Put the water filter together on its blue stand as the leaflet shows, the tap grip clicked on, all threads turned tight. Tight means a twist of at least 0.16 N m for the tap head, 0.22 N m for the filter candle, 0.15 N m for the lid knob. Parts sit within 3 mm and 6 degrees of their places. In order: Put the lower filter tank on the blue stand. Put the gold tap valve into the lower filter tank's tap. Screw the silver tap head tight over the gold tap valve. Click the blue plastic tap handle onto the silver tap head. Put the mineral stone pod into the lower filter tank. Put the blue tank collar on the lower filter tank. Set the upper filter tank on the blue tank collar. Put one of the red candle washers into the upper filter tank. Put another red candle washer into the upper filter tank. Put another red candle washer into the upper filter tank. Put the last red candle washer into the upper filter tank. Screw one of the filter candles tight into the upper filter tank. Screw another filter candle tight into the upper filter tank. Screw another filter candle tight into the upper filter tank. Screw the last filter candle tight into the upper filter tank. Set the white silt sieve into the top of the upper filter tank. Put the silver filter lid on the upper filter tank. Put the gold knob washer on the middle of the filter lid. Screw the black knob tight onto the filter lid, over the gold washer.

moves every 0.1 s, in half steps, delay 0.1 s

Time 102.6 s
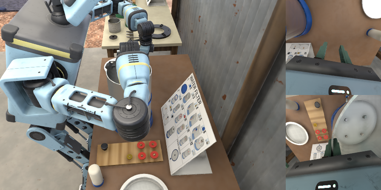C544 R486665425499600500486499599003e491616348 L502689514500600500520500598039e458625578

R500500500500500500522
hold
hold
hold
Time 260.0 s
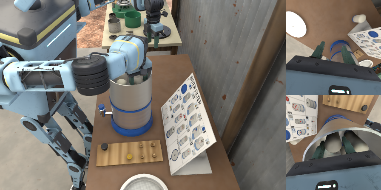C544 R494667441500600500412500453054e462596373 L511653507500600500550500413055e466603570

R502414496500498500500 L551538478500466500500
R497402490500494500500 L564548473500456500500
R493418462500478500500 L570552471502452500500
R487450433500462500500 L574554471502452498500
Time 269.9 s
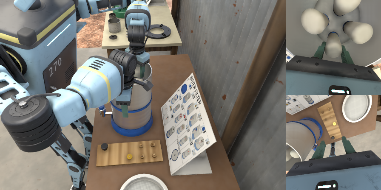C544 R483652390500600500494500400054e438593327 L491667461500600500425500566047e488600538

L500502498498546500500e500494500
L500502498498592500500
L500502498498608500500
L500502500498610500500e500502502
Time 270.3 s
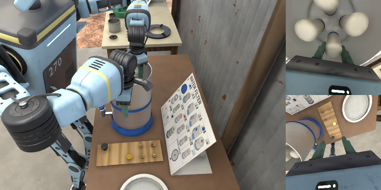C544 R483652390500600500494500400054e439593327 L491667461500600500460500592047e488599538

L500502500498612500500
L502502500498612500500
L502502500498610502500e498500502
L502502500498610502500
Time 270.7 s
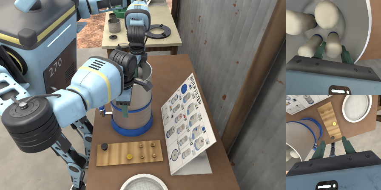C544 R483652390500600500494500400054e439593327 L491667461500600500541500591047e488600538

L502502500498612502500
L502502500498610502500e500500500
L502502500500608502500
L502500500500610502500
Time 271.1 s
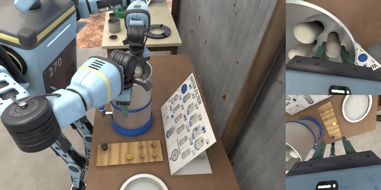C544 R483652390500600500494500400054e439593327 L491667461501600500595500531047e488600538

L502500500500610502500
L502500500500612502500e500498498
L502500498500610502500
L502500498500610502500
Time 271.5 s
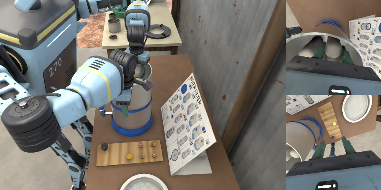C544 R483652390500600500494500400054e439593327 L491667461500600499587499450047e488600538

L502500500500610502500e500498498
L500500500502610500500
L500500498502610500500
L500500500502610500500e502500496
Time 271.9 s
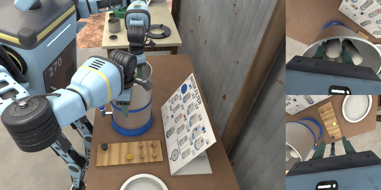C544 R483652390500600500493500400054e438593327 L491667461500600499523499403047e488600538

L500500498502610500500
L500500498502612500500
L500500500500612500500e500498498
L500500500500610500500
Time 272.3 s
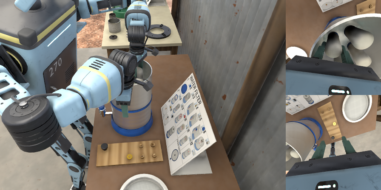C544 R483652390500600500494500400054e439593327 L491668461500600499443499418047e488601538

L500500500500610498500
L498500500500604498500e500498498
L498500500500564500500
L498500500500522500500
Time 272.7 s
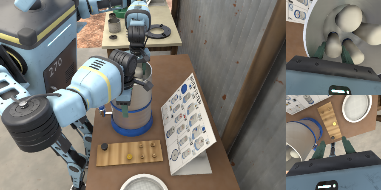C544 R483652390500600500493500400054e438593327 L491668461499600499403499475047e488600538

hold
hold
L498502500500500500510
L498502500500500498507
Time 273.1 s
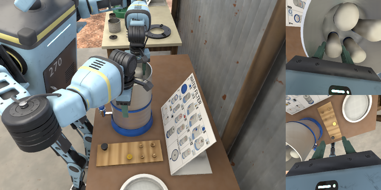C544 R483652390500600500493500400054e439593327 L491668461499600499401499484047e488600538

hold
hold
L502500500500492500500
L502500500500452500500
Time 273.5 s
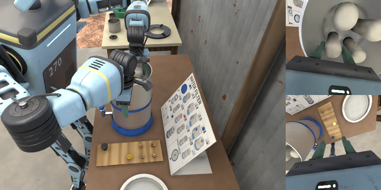C544 R483652390500600500494500400054e438593327 L491668461500600499401500484054e488600538

L500500500500410500500e500498498
L500500500500392500500
L500498498500388500500
L500500500500386500500e502498500
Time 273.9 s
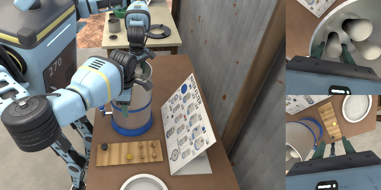C544 R483652390500600500493500400054e438593327 L491668461500600499432500427054e488600538

L502500500500386500500
L500500500500386500500
L500498500500386500500e498496500
L500500500500388500500
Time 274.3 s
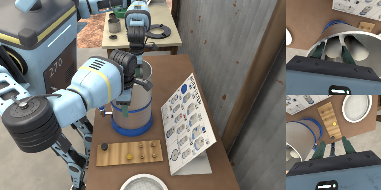C544 R483652390500600500494500400054e439593327 L491668461500600499511499401054e488601538

L502498500500388500500
L500502500500388502500e500500500
L500500500500386500500
L500498500500386500500
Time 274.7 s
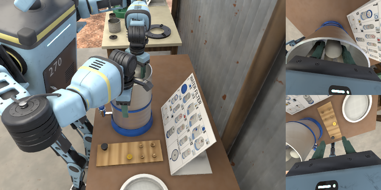C544 R483652390500600500493500400054e438593327 L491668461500600499582500443054e488600538

L500500500500386500500e500498500
L500500500500388500500
L500500500500388500500
L500500502500386500500e500498500
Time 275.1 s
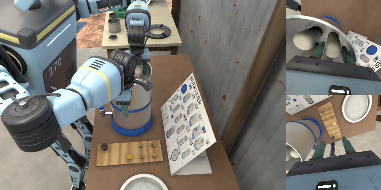C544 R483652390500600500494500400054e438593327 L491667461500600499599500514054e488600538

L500498500500386500500
L498498500500386502500
L498500500500388502500e500496500
L500500500500388500500
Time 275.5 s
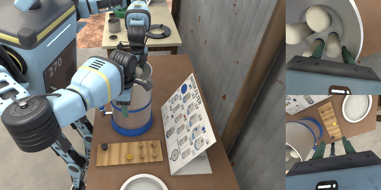C544 R483652390500600500494500400054e439593327 L491667461499600499545501589054e488600538

L500500500500388500500
L500500500500386500500
L500500500500386500500e500496498
L500500500500386500500
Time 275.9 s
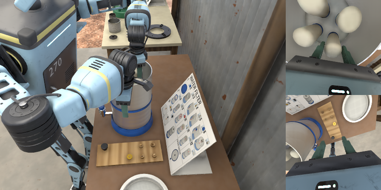C544 R483652390500600500494500400054e439593327 L491667461500600499462501593054e488600538

L500498500500388500500
L500500500500388500500e500496498
L500500500500420500500
L500500500500466500460
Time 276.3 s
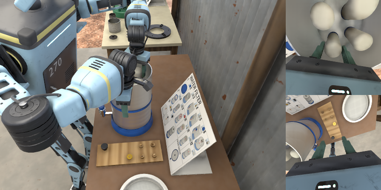C544 R483652390500600500493500400054e439593327 L491667461500600499407500536054e488599538

L500500500500494500460
L500500500500500500490
L500500500500502500490
L500500500500502500490
L500500500500534500500
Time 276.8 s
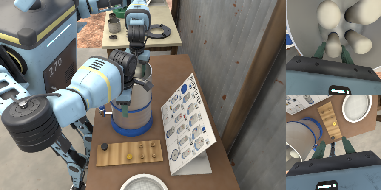C544 R483652390500600500493500400054e439593327 L491667461500600499404500529047e488599538

L500500500500582500500
L500500500500608500500e502500498
L500500500500614500500
L500500500500616500500
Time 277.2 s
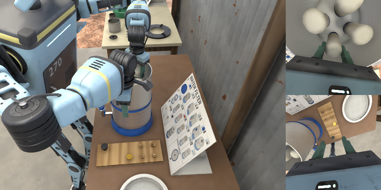C544 R483652390500600500494500400054e439593327 L491667461500600499430500572047e488599538

L500500500500616500500e500498498
L500500500500616500500
L500500500500616500500
L500500500500614500500e500498500
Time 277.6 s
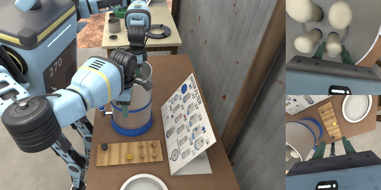C544 R483652390500600500493500400054e439593327 L491667461500600499510501599047e488600538

L500500500500614500500
L500500500500616500500
L500500500500616500500e500498500
L500500500500616500500
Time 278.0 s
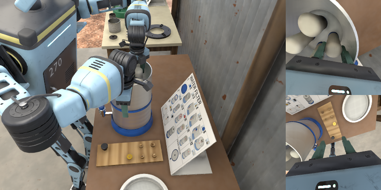C544 R483652390500600500494500400054e439593327 L491667461500600500576500565047e488600538

L500500500500616500500
L500500500498614500500e498500502
L500500500498616500500
L500500500500616500500
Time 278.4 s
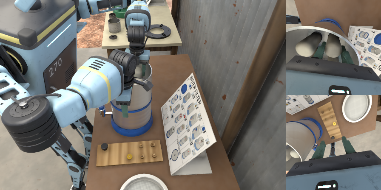C544 R483652390500600500494500400054e439593327 L491667461500600500599500484047e488600538

L500500500500616500500e500498502
L500500500500616502500
L500500500500616502500
L500500500500614502500e500498502
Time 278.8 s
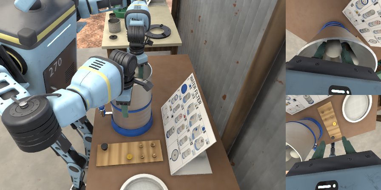C544 R483652390500600500494500400054e439593327 L491667461500600500542500409047e488600538

L500500500500614502500
L500500500500616502500
L500500500500616502500e500498500
L500500500500614502500
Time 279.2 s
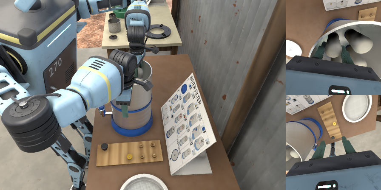C544 R483652390500600500494500400054e439593327 L491668461500600499457500410047e488601538

L500500500500614500500
L500500500500582500500
L500500500500536500500
hold
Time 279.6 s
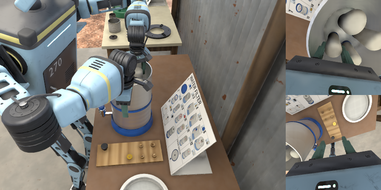C544 R483652390500600500494500400054e439593327 L491668461500600499408500460047e488601538

hold
L500500500500500500510
L500500500500500500507
hold
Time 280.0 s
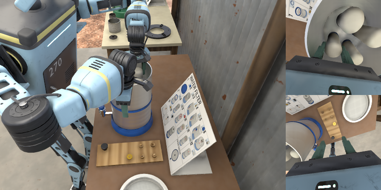C544 R483652390500600500493500400054e439593327 L491668461500600499405500468053e488601538

hold
L500500500500484500500e500492498
L500500500500442500500
L500498500500402500500
